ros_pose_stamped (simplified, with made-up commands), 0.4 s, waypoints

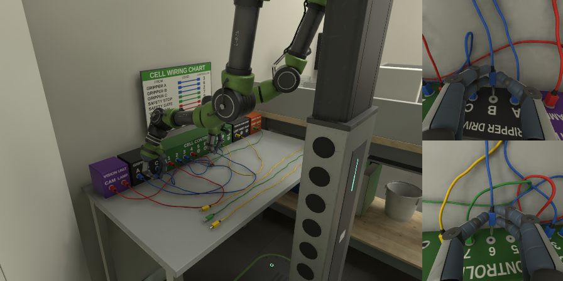R 462 -40 849, 3 11 -99, -12 99 11, 8, tips 0 -14 145, 12 11 147, -12 11 147. L 463 297 850, 4 -12 -99, 11 99 -11, 8, tips 0 14 145, 12 -12 146, -12 -12 146. Base. Camera -385 839 1397, 65 -66 -38, -72 -70 -2
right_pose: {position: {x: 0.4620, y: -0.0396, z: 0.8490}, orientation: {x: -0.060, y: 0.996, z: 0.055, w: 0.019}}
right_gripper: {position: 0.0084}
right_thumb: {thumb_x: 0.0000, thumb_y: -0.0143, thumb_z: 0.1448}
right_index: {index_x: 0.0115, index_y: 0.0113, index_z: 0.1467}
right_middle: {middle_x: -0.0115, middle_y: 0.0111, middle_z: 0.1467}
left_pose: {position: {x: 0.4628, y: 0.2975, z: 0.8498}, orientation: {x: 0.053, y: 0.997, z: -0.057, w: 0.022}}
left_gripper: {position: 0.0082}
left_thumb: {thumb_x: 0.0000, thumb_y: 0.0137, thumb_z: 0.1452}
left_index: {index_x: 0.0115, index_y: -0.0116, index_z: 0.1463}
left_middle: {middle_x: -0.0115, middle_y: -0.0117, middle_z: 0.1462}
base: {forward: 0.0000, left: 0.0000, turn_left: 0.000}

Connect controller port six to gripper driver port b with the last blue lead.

right_pose: {position: {x: 0.4674, y: -0.0402, z: 0.8493}, orientation: {x: -0.056, y: 0.997, z: 0.054, w: 0.022}}
right_gripper: {position: 0.0000}
right_thumb: {thumb_x: 0.0000, thumb_y: -0.0105, thumb_z: 0.1435}
right_index: {index_x: 0.0115, index_y: 0.0082, index_z: 0.1457}
right_middle: {middle_x: -0.0115, middle_y: 0.0082, middle_z: 0.1456}
left_pose: {position: {x: 0.4679, y: 0.2978, z: 0.8502}, orientation: {x: 0.059, y: 0.997, z: -0.053, w: 0.024}}
left_gripper: {position: 0.0000}
left_thumb: {thumb_x: 0.0000, thumb_y: 0.0101, thumb_z: 0.1441}
left_index: {index_x: 0.0115, index_y: -0.0086, index_z: 0.1453}
left_middle: {middle_x: -0.0115, middle_y: -0.0097, middle_z: 0.1452}
